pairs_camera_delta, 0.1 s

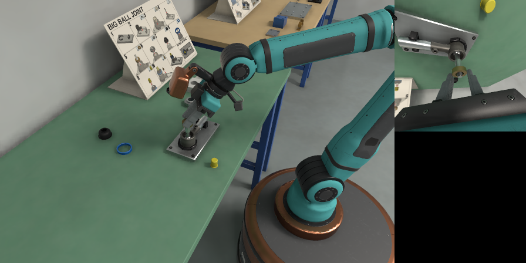R -30 -36 917, -60 63 50, 6 65 -76, 32. Camera 1506, 1 -76 -65

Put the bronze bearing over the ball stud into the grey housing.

position x=+0 y=+20 z=+17 grip=-32
